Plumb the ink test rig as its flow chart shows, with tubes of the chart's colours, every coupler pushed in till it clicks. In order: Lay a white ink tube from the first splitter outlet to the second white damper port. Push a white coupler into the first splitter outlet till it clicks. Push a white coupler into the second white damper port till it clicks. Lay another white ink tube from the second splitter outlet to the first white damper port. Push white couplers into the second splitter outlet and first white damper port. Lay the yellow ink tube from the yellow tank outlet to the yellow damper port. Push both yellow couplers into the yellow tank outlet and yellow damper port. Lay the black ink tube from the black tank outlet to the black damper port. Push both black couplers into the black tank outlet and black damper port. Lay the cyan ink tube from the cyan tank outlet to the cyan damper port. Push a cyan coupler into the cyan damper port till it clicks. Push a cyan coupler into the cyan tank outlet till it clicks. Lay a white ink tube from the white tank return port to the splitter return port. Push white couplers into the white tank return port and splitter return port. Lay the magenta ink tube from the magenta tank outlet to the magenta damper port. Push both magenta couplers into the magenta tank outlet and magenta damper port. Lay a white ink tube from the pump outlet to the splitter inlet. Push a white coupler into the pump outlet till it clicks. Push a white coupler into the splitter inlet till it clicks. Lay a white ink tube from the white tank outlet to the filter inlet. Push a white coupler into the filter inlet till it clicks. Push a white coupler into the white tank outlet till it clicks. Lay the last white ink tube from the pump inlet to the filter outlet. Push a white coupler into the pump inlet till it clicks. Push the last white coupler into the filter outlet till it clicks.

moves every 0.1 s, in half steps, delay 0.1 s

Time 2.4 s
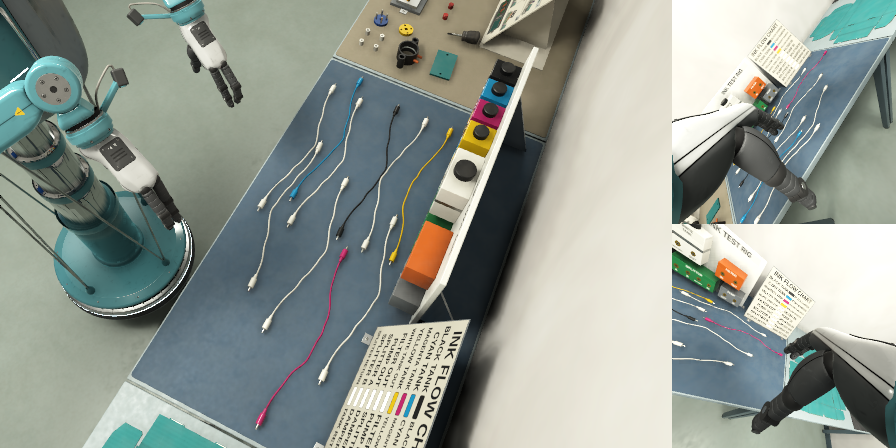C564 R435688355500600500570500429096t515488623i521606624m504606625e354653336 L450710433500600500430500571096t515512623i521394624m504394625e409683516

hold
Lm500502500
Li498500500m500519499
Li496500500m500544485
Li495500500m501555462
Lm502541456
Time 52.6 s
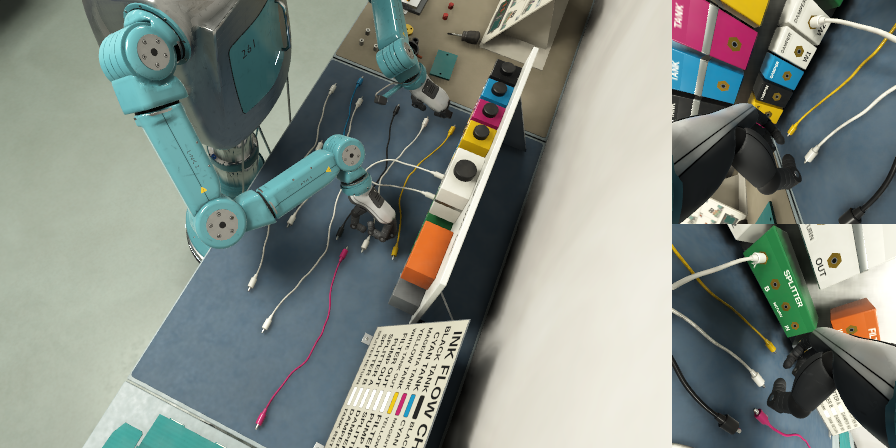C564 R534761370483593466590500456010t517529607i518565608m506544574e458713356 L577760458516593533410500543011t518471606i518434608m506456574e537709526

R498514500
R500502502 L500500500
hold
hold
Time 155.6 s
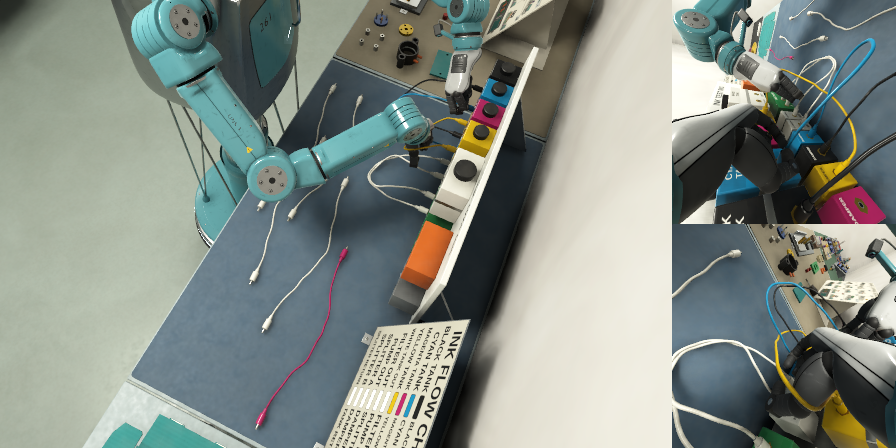C564 R565749417524594475543513589014t517525606i518566608m506543574e482712381 L591735442546586478545500590000t520464606i520445607m507455563e547701533

hold
Lt500481488
hold
Rt501498499
hold
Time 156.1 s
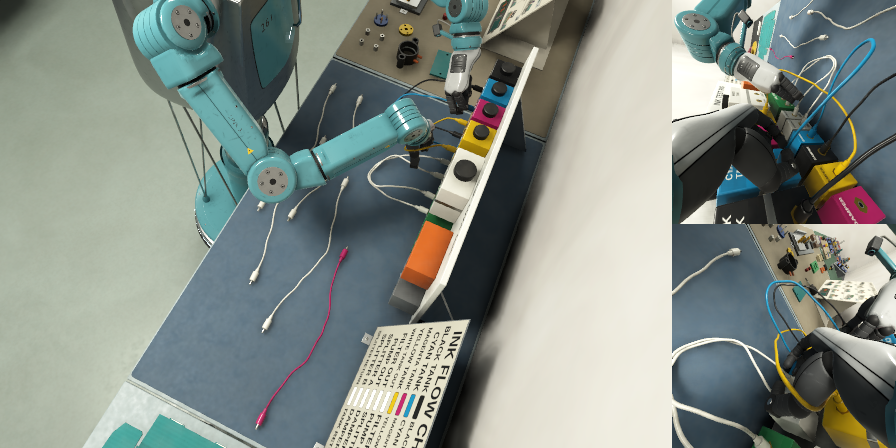C564 R566749417524594475543513589015t518525606i518566608m506543574e482712381 L591735442546586478544500590000t519463606i519445608m507455563e547701534

hold
Rt500499500
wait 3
Rt500499500 L506498501
Rt499499500 L504498501
L502500500
L498500502
Rt500498500 L496500501
L496500501
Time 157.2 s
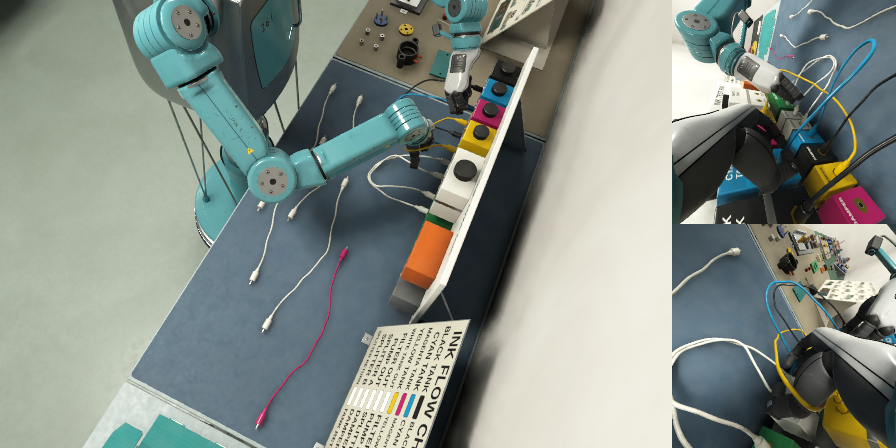C564 R566749417524594475543513589016t517523605i518566608m506543574e482712381 L591735442546586478544500590000t519463607i519445608m507455563e547701534

Rt501499500 L496500501t501482488i503518488
Rt501499500 Lt501481488
Lt502480487i504519487
Rt501499500 Li504519486
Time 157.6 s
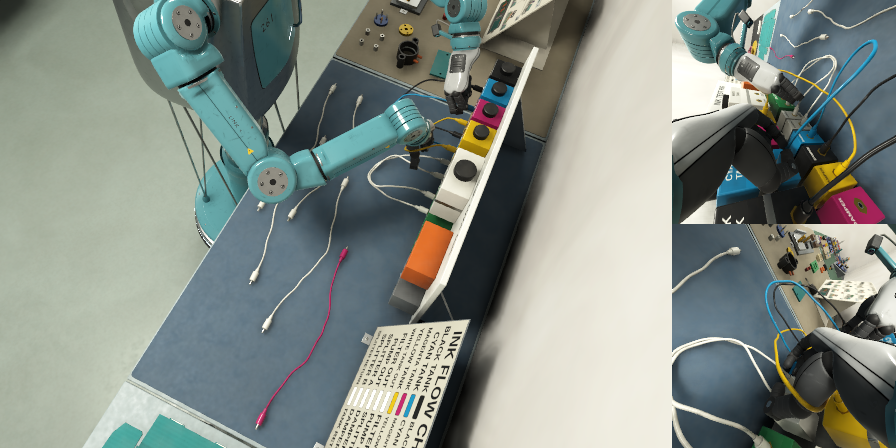C564 R566750417524594475543513589017t518522605i518566608m506543574e481712381 L591735442547586478544500590000t519463607i519446609m507455563e547701534

Rt501499500
Rt502499500
hold
Rt502499500
hold
hold
Rt501499500
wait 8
Rt501499500
Rt500499500
hold
Rt500499500
hold
hold
Rt500499500
hold
hold
Rt500499500
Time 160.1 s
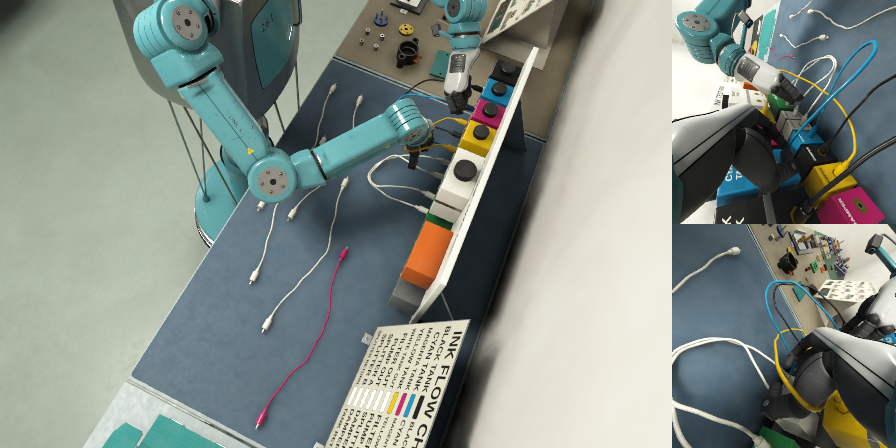C564 R566750417524594475543513589020t521520605i518566608m506543574e482712381 L591735442546586478544500590000t518463607i519446609m507455563e547701534

hold
hold
hold
hold
hold
hold
hold
hold
hold
Rt501499500
hold
hold
hold
hold
hold
Rt500499500
hold
hold
hold
hold
hold
hold
hold
hold
hold
Rt499500499
hold
hold
Rt500499500
hold
hold
hold
Rt501500500
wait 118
Rt500499500
hold
hold
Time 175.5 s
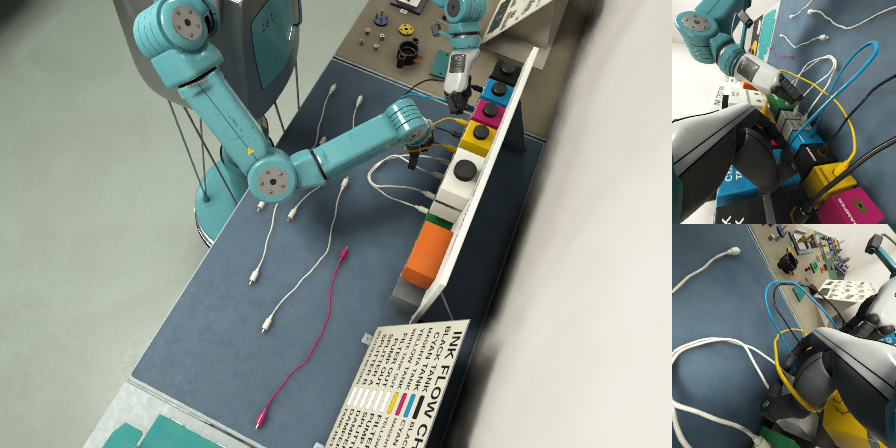C564 R566750417524594475543513589020t521519606i518566608m506543574e482712381 L591735442546586478544500590000t518463607i519446609m507455563e547701534

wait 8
R498500502 L496500501t502481488i504518487
R496498501 L493498503t501490493i502508493m500501504
R487494506 L482492510t500502499i500495498m500502508
R474488510500502498500 L467486516t499508500i499490499m500501507
R455482516503506496500 L449482521498492502500t499509500i498489499m499500506
R443478514503512494500 L444482524493482503500i498493501m499499505
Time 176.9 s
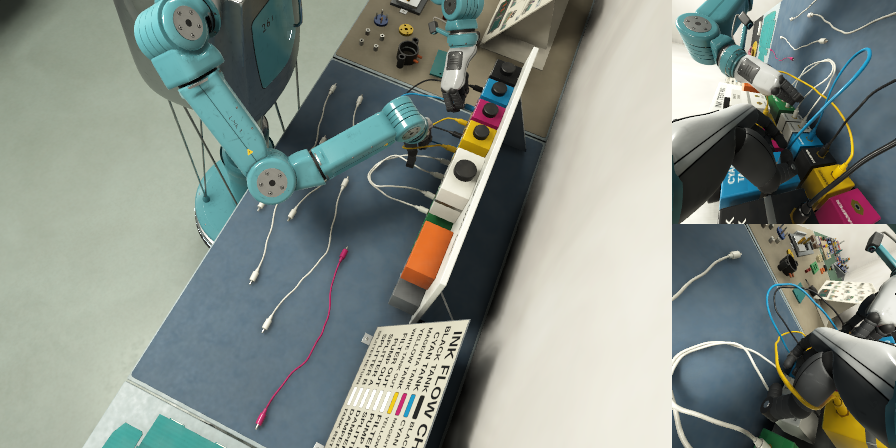C564 R564748418524594475543513589019t520520606i518566608m506543574e480713380 L588734444546586478544500590001t518465606i519441607m507457570e546702537

R445484502505520491500t503498499 L454488522490472503500t500502500
R450488493508528487500 L466494515489468505500m500500502
R453492487508532483500 L473498508487466504500i500501500
R466492485509534481500t501501500 L479500507487466504500
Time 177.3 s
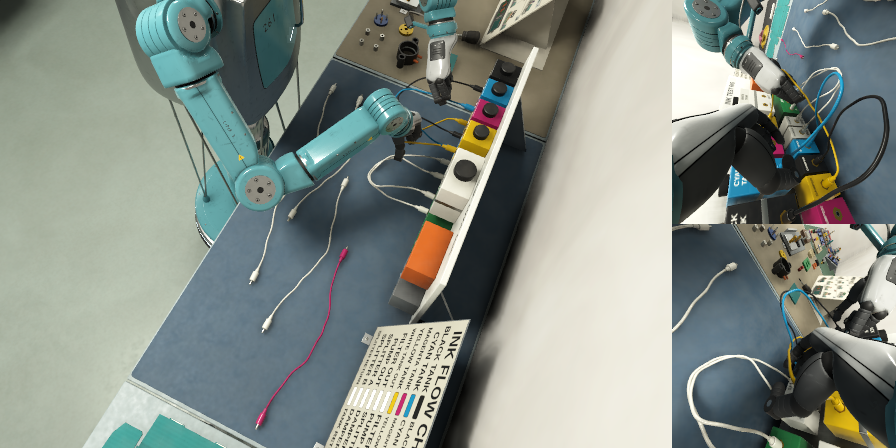C564 R556746419522594475554509584018t519522605i518566608m506543574e473716377 L579732448548586481527506596011t517471606i517434608m506456574e542706545

R482498481508532485500t497507500 L487506506489464505500
R487500480508532487500t497508500 L489506507489464505500
R481498479506532489500t497506500 L483504508491464505500
R477496477505532491500 L479504509493464505500
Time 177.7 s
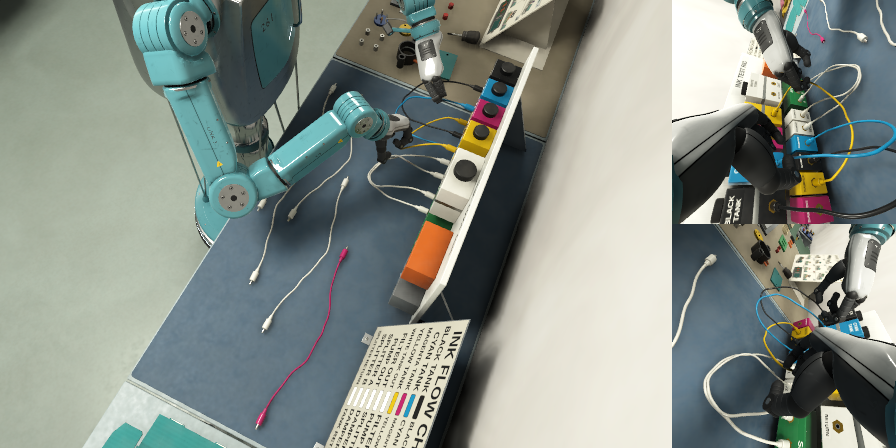C564 R550745415527593475573498569014t519526605i518566608m506543574e461720376 L575732450549586486501515599011t518471606i517435608m506457574e535713546

R477498475505532493500t499501501 L479506509493464505500
R476498470505532495500 L478506511495464505500
R469498465502532498500 L476506513499464506500
R463496458500532502500 L474508512501464506500
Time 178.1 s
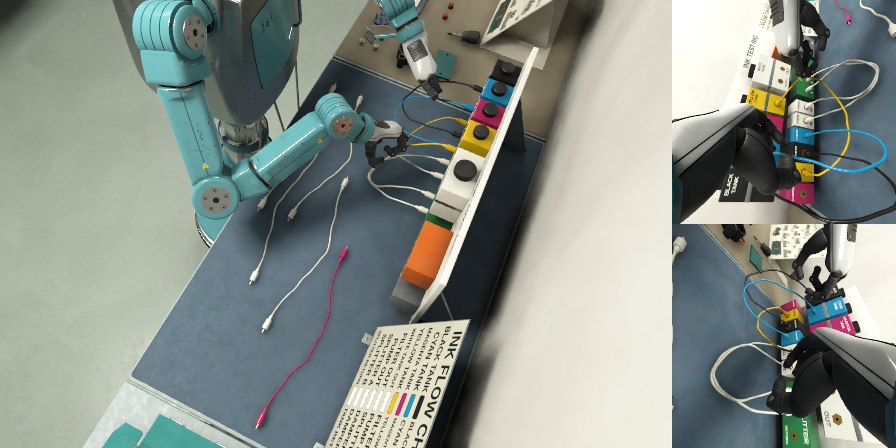C564 R545744410526593473586491550011t517529606i518566608m506543574e453724378 L571733452548587495475520595011t518471606i517435608m506457574e528721543

R462496454499532504500 L472508512503464508500e476520470
R460496454499532504500 L470508514503464508500
R460496454497532504500 L469508516505464507500
R460496454497532504500 L467510516505464507500
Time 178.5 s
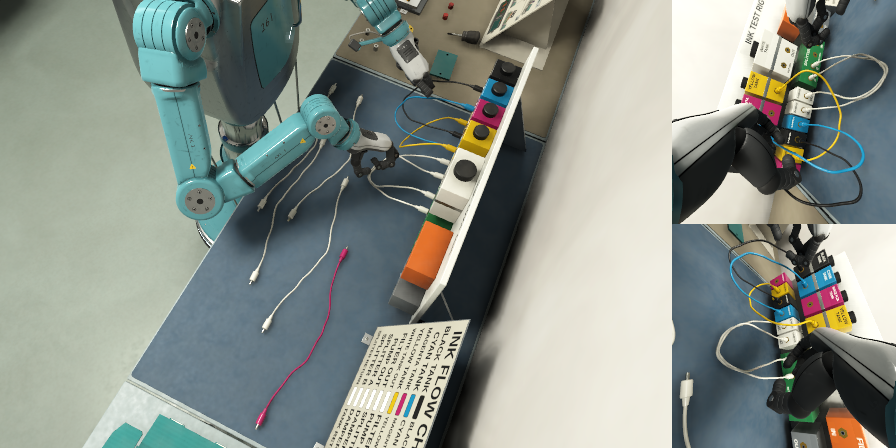C564 R536743400517593468596492528011t517528606i518566608m506543574e445724378 L565735456543590508450517585011t518471606i517435608m506457574e522725537

R460496452499532504500 L470508514505464509500
R458496452499532506500 L470510514505464509500
R458496452497534506500 L472508514505464509500
R460496452497534504500 L471508516505464509500
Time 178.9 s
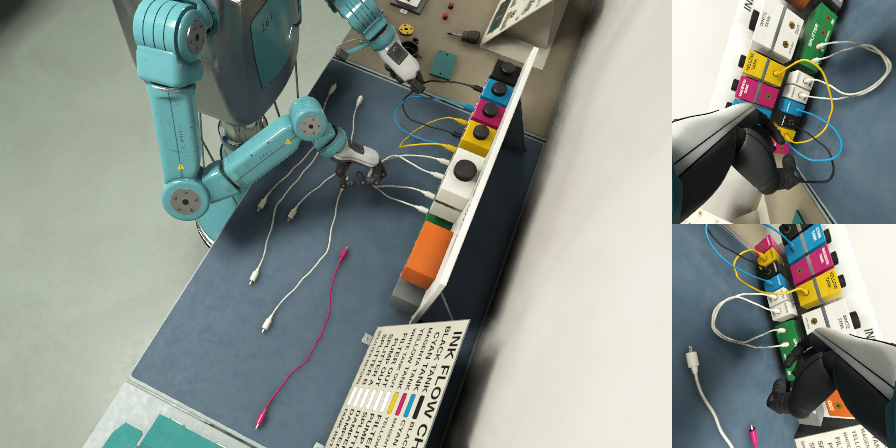C564 R527742390506593464600495505011t517528606i518566608m506543574e439724377 L558737459534592521428511569011t518471606i517435608m506457574e516729530

R460496452499532504500 L469510516505464509500
R460496454499532506500 L470510514505464507500
R465496459499528506500 L474508512503468507500
R471496464497524504500 L478506513503472507500e462510468
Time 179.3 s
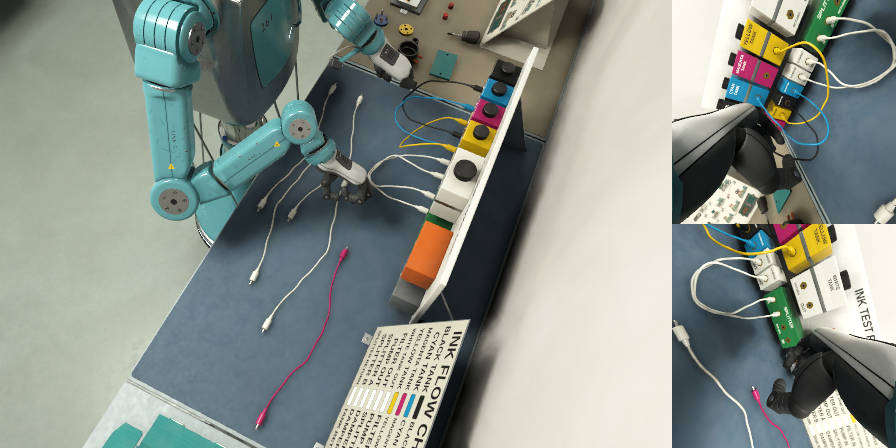C564 R518741380495593464598498481011t517528606i518566608m506543574e435724377 L551739463521593531412504548011t518471606i517435608m506457574e511730522

R478496473498518502500 L484506510503478505500e450512467
R484498482500512502500 L489504507504484503500e457508474
R493500491500506502500 L493502503e478504487
R498500498
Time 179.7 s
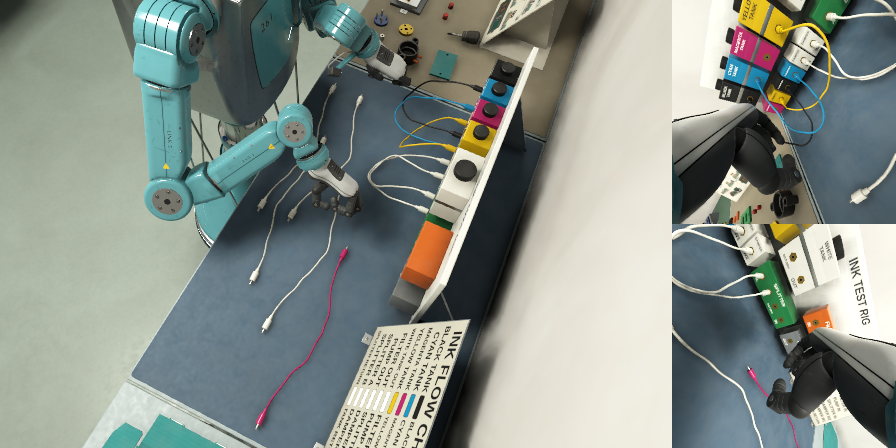C564 R513740374488593464595500467011t517528606i518566608m506543574e433723377 L547740466513593536405500532011t518471606i517435608m506457574e503732516

R500500500 L502500500500500500500
hold
B499499500
B499492498
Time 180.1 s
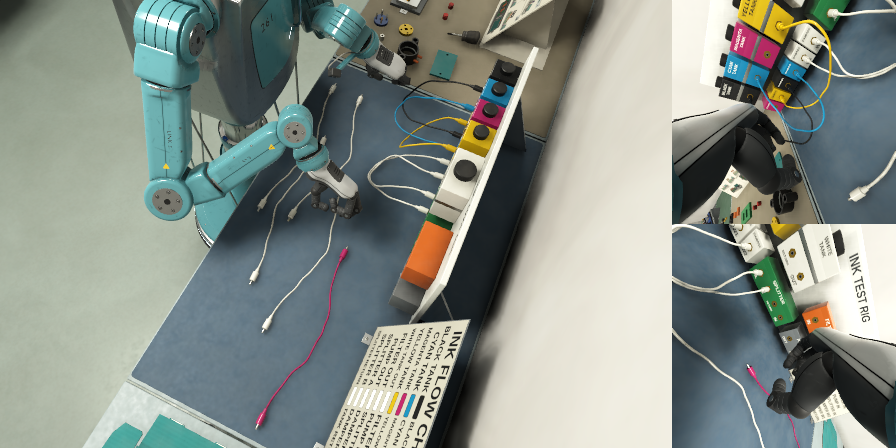C564 R513740373487593464594500467011t517528606i518566608m506543574e433724377 L547740466512592536405500531011t518471606i517435608m506457574e502733515

B499480494
B499465489
L497500493 B499453486
B498445484
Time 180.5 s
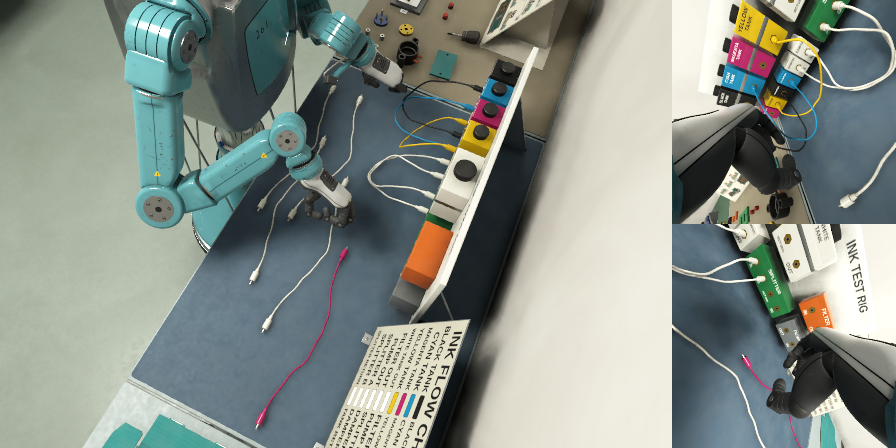C564 R508740365486592464594500465011t517528606i518566608m506543574e428724369 L544740457513593536406500533011t518471606i517435608m506457574e499733507

B497442482
B497443482
B498447484
B498456487
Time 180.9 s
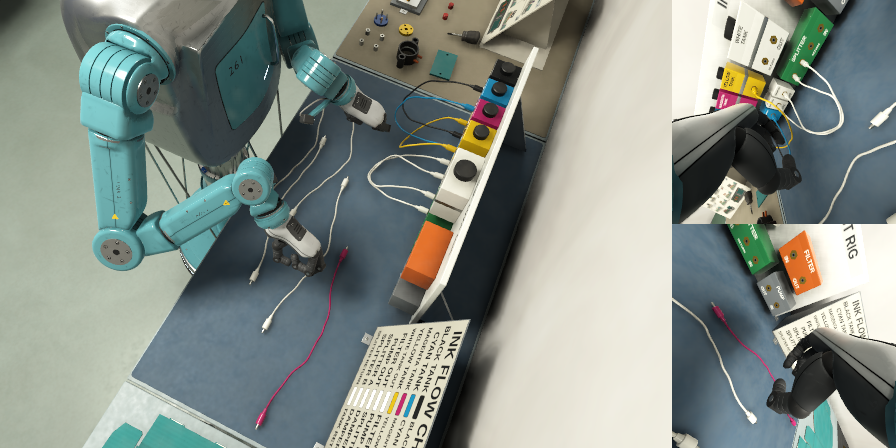C564 R491741339485593465592500460011t517528606i518566608m506543574e412724348 L532740429515592535407500538011t518471606i517435608m506457574e491733482

B499467490
B500481494
hold
hold
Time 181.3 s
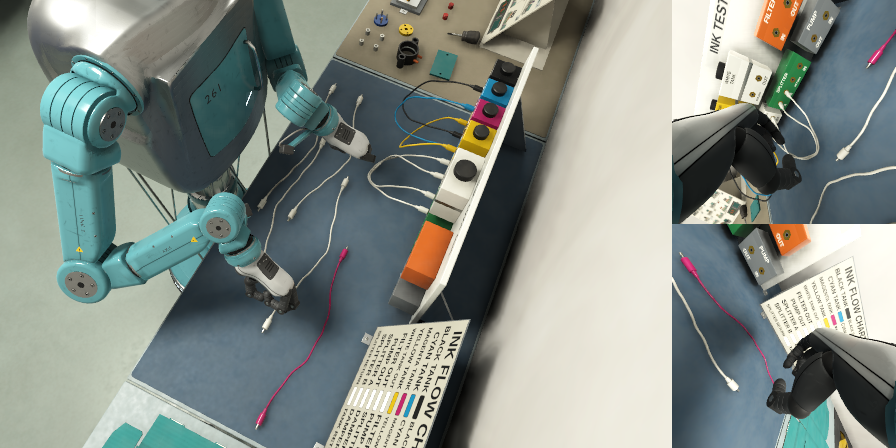C564 R481741323484593466590500457011t517528606i518566608m506543574e402723335 L524740411516592535409500541011t518471606i517435608m506457574e485733466

hold
hold
hold
hold
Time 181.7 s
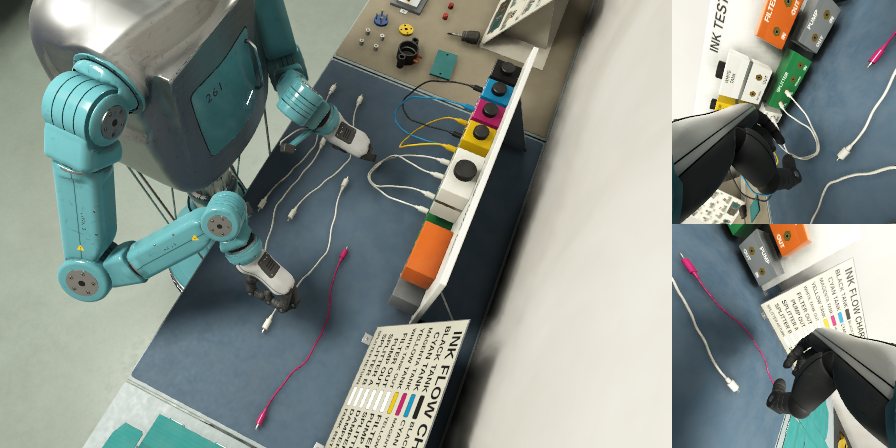C564 R481741324484593466590500457011t517528606i518566608m506543574e402724335 L525740412516592535409500541011t518471606i517435608m506457574e485733466

hold
R496528497 L498530498e500504514
R493558495 L495560495e492508527
R491578495 L493580495e481510532
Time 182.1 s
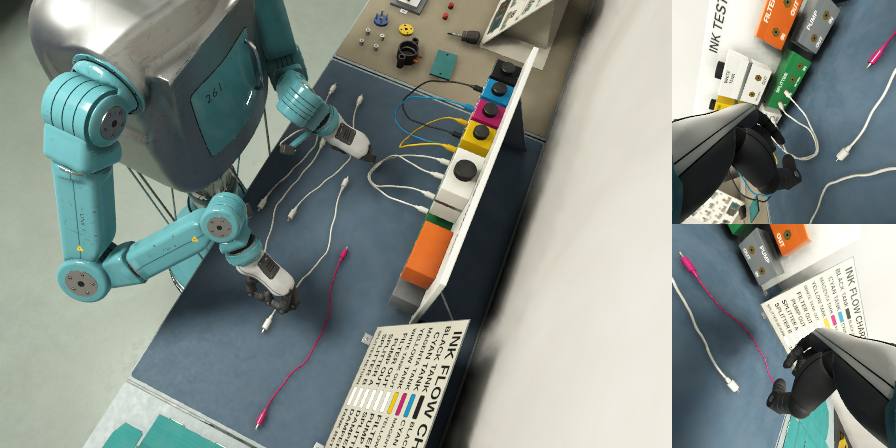C564 R481743324483593466590500457011t517528606i518566608m506543574e401724336 L525742412516592535409500541011t518471606i517435608m506457574e485733467

R491584495 L491586495e480510529
R493578495500500498500 L491580495e492506525
R494562497 L495564495e497504520
R496534499 L498536498498500502500
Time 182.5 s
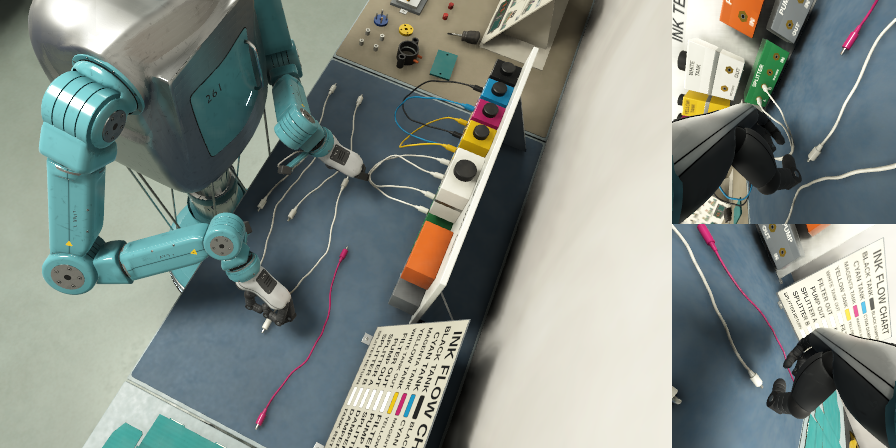C564 R479759322483593466590500457011t517528606i518566608m506543574e394724339 L523759411516592535409500541011t518471606i517435608m506457574e482735473

R498512500
hold
hold
L500500500
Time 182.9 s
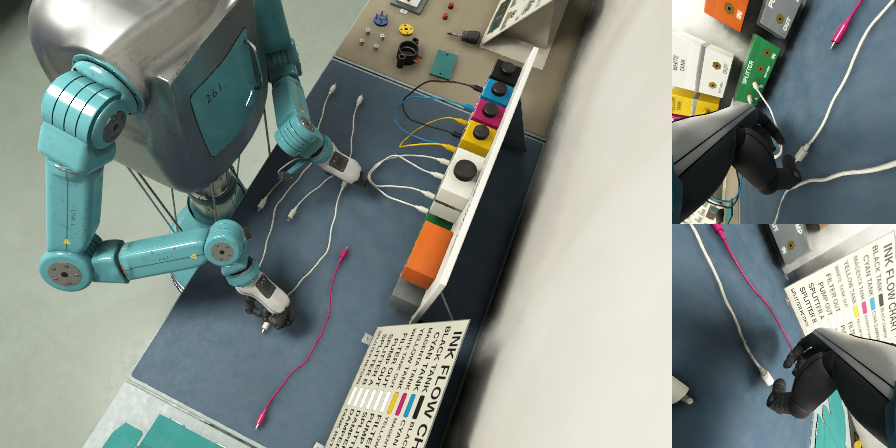C564 R479764322484593466590500457011t517528606i518566608m506543574e392724341 L522764410515593534409500541011t518471606i517435608m506457574e482735474

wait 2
R500522498 L500522498500500498500
R502542498500502500500 L501544496
R502544500 L498546498
R500530500 L498532500
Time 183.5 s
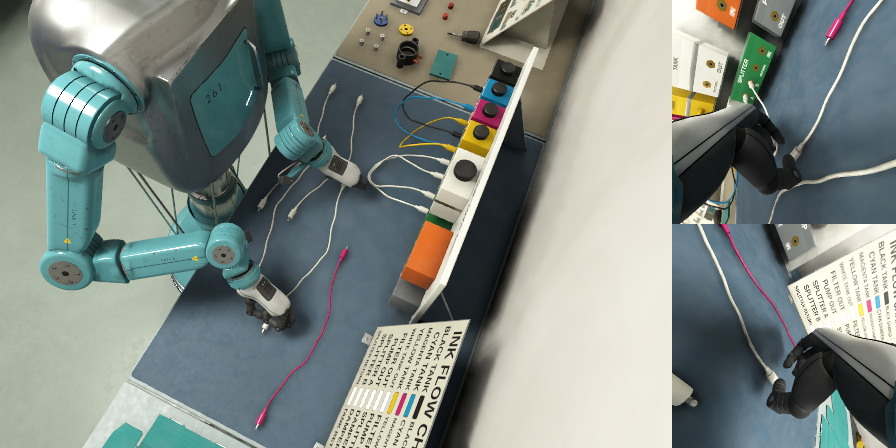C564 R479768322484593466590500457011t517528606i518566608m506543574e392725342 L523768410516593534409500541011t518471606i517435608m506457574e481735475

R498516500 L500516500
R500506500 L500506500
hold
hold
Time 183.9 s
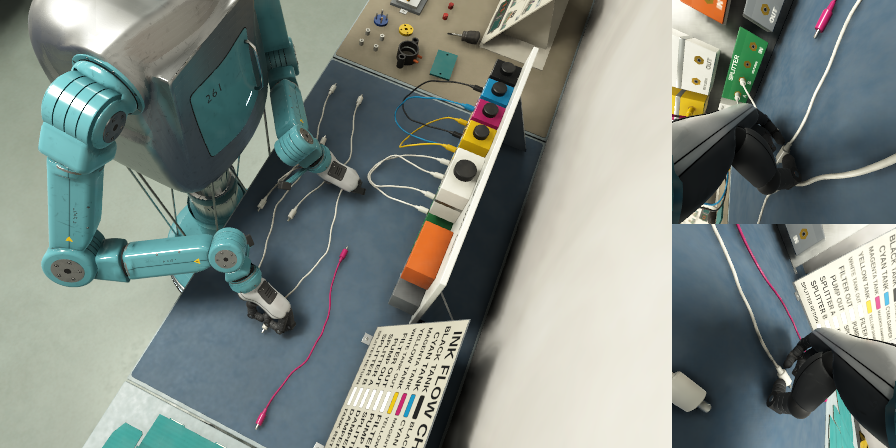C564 R479772322484593466590500456011t517528606i518565608m506543574e392725343 L522772410516593534409501541010t518471606i517435608m506457574e480735475

hold
R500502500t500502500i500497500 L500504500t500498500i500503500
R500504500t500504500i500495500 Lt500495500i501505500
Rt500504500
Rt500504500i500496501 Li500504500
R498504500i500496501 Li500504501
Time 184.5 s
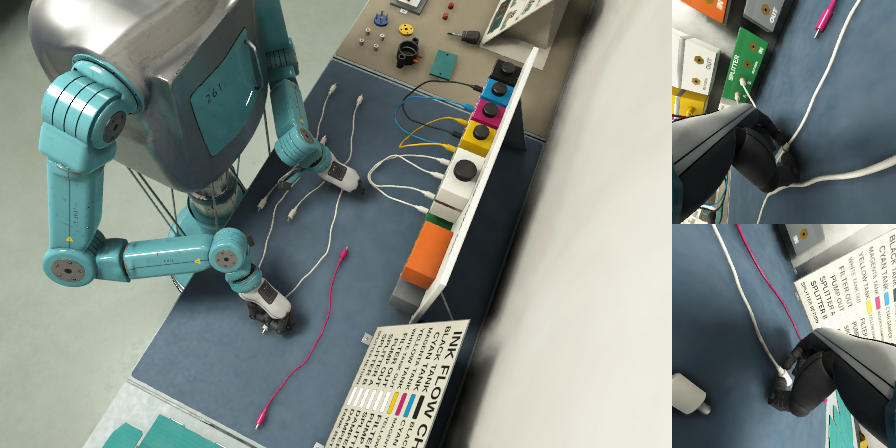C564 R479772322484593466590500456005t517532606i518561607m506543574e392725343 L522773410516593534409501541004t517467606i518439607m506457574e480735475

Ri500496501 Lt500498500i500504501
Ri500495500 Lt500502500i500500501
R498500500t501502498i501497498 L500500502t501495497i501505497m500500498
R500476502502494500500t502509495i502491495m500500497 L500476502500504500500t502487493i503511493m500500497
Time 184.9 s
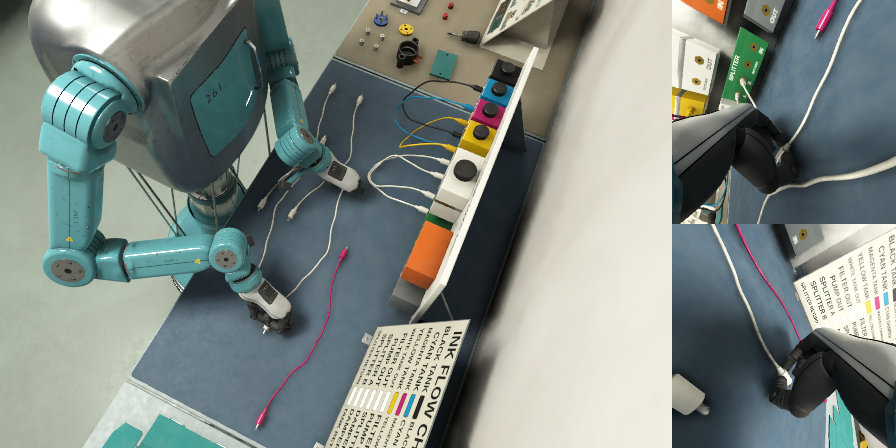C564 R479772322484593466590499456002t517533607i518558608m506543574e392725343 L523772410516593534409501541003t517467606i518441608m506457574e480735475

R507448507500488500500t502517490i503486490 L502446500500510500500t502482489i503516489m500500497
R521438521500478498500t501513493i502488493m500500497 L508426497500522500500t502488493i502512492m500500497
R533446535501468496500t500510496i501490495m500500497 L514424498502532498500t501491496i499511494m500500497e541492512
R540454542501464494500t501507497i500492496m500500497 L519428497502536498500t502494498i501508496m500500497
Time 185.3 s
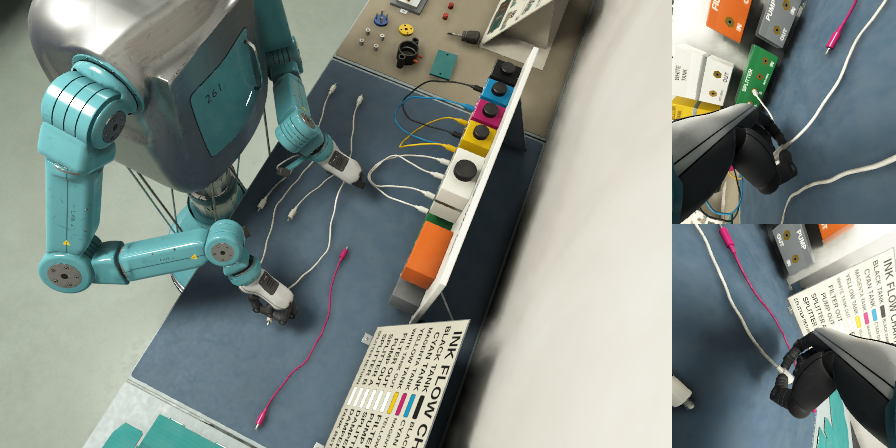C564 R482762325489593465594499467000t518536605i521557607m506543571e392724340 L524761410520593532414501551000t517464605i518442607m506457570e483735476

R542458542501464494500t501507498m500500497 L519432497500538498500m500500497
R543460540501462494500t502507497m500500497 L519432497500538498500m500500497
R542460542501462494500 L521432497500536498500t501491496i502510495m500500497
R544462543501464494500m500500497 L523438495502536500500t501489495i501512494m500500497
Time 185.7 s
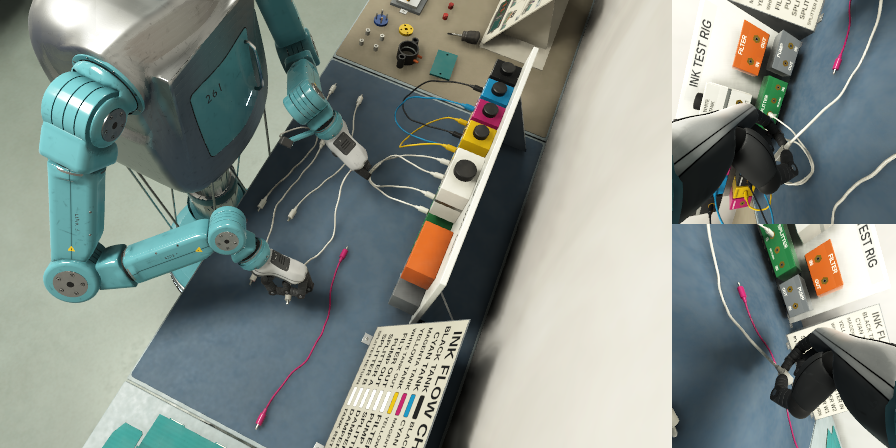C564 R492753334503593464600495494000t518535606i519557608m506544567e396722335 L528746409529592526431502573000t518465605i520442607m506457567e492733479

R546466545501464494500 L521446495502538500500t501487494i501513492
R548472545501462494500 L523454497500538498500t502486492i502515490m500499498
R550480547501462494500m500501498 L525462497500536498500t503484491i504516489
R553488552503462494500 L527470496500536500500t502483490i503517488m500499499
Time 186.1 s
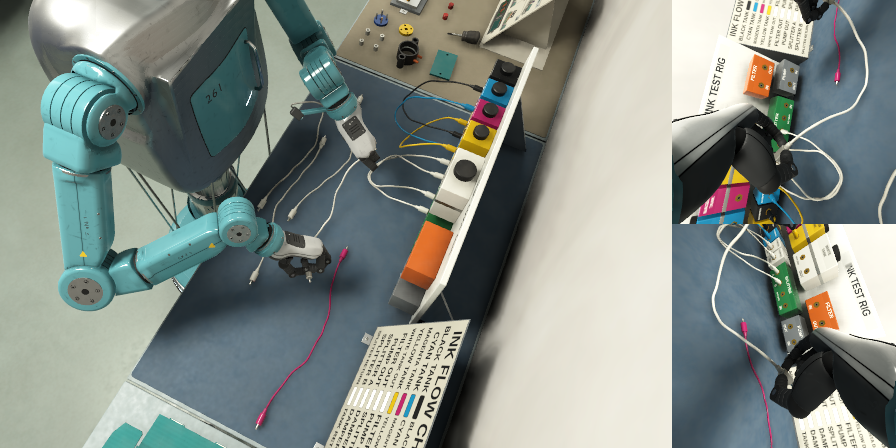C564 R502747343516593466597491521000t518535606i519557608m506544564e404721330 L533735407536592517454501589000t518464605i519443608m506456564e501729481

R555496554503462494500 L527476494500538500500t502485492i504515490m500499499
R559502557501464494500t501508496i502490494 L527482494500538498500t502483490i504517488
R561508557501464494500t501510495i502489493 L529486496500538498500
R562512559501462494500t501508496i501490494m500501499 L529492496500538500500
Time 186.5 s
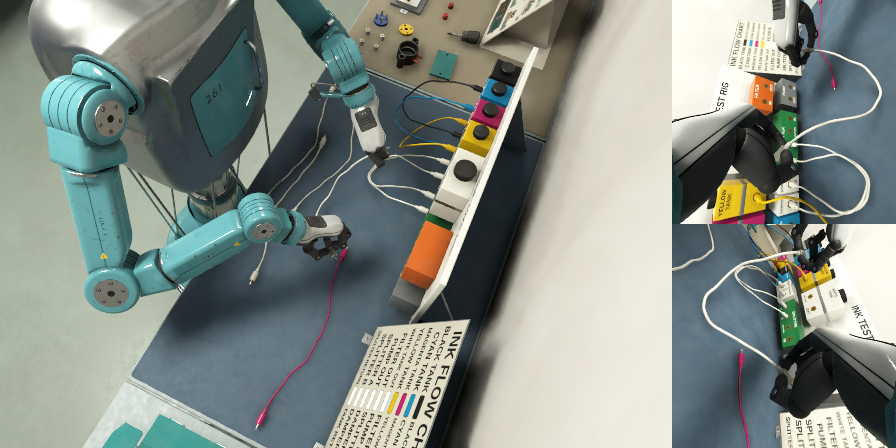C564 R515746355528592473588487546001t518535605i520557608m506545563e415721330 L539730406540591507480501598000t518464605i518443608m506455563e509725485

R564514560501462494500t501510495i501489493 L531494494500538500500t502485492i504515490
R564514560503464494500t502512494i502487492 L531498494500536498500t502483490i504517488
R564512560503464494500t502514493i503486491 L531500494500536498500
R562512559501462494500t502516492i502484489m500500501 L533502495500538500500
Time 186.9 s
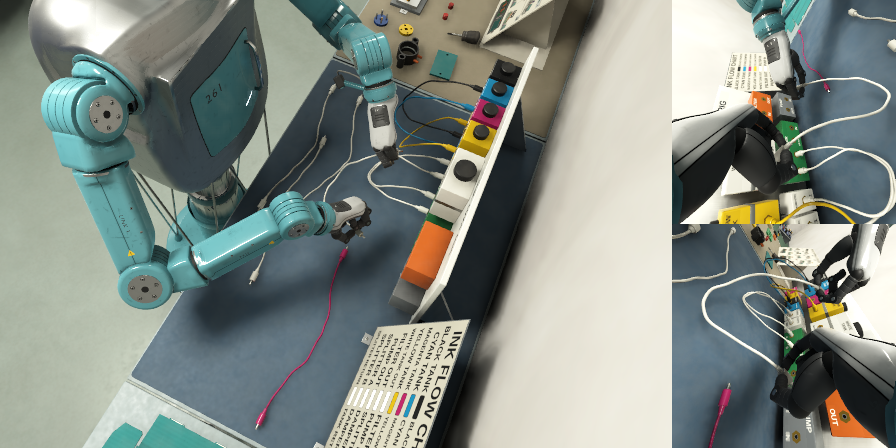C564 R529749368538591483571484568001t518535605i520557608m506545562e428721331 L545729404542591497507501600000t518464605i518443608m506455563e515720490

R565514558501462494500t503518490i504483488 L535504493500538500500
R569518552501464494500i504483488 L540506491500538498500
R572524545501468494500 L544512488500536498500
R570534518501478496500t502517491 L553526481500526500500
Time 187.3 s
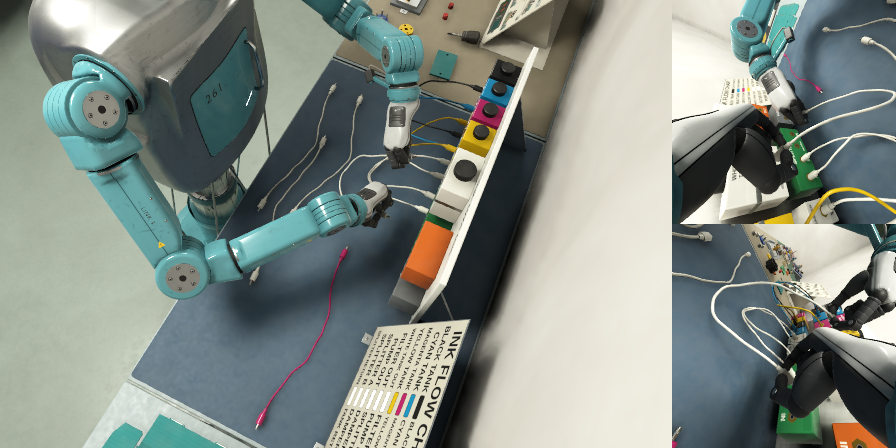C564 R543753381544589494550481585000t518536605i519557607m506545563e444717335 L553730402540590486534500594000t518464605i518443608m506455563e521714492

R566542493500488498500 L558536474500514500500
R555532480 L554528473500506500500
R543518480 L542514478
R524506487t502515492i504484489 L524504489
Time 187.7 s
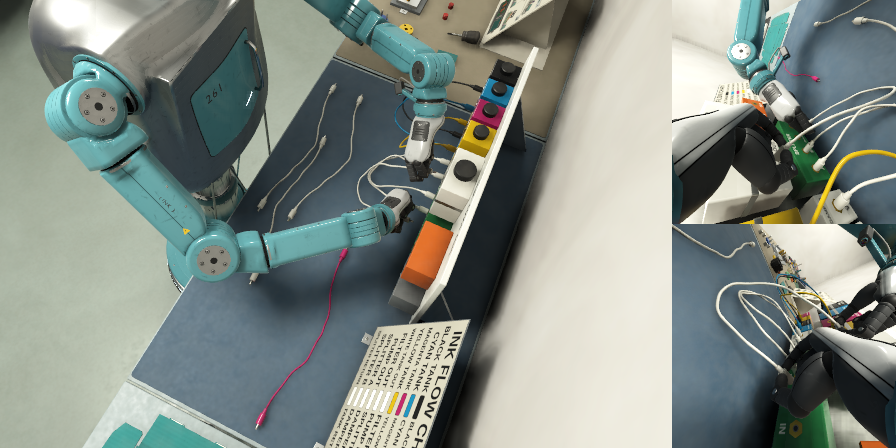C564 R557759380546589498543480588000t518536605i519557608m506545563e457713341 L565736397538591482543500590000t518464605i518443608m506455563e525711486

R507502495t501511495i503487492m500500499 L508502497t502485492i504516489
Rt501507497i502491494m500500498 Lt501489495i503512492m500500499
Rt501506498i502491495m500500499 L498500500500500498500t501494497i502509494
Lt501494498i502508495
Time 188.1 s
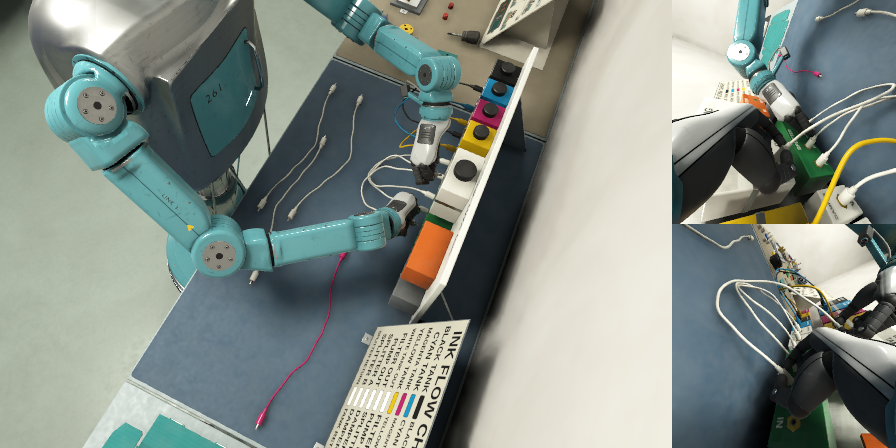C564 R559760379546589498543480588001t518535606i518557608m506545562e460712343 L567736396538591482543500590001t518464606i518443608m506455562e526710483

Rt501507497m500500501
Lm500500501
hold
hold
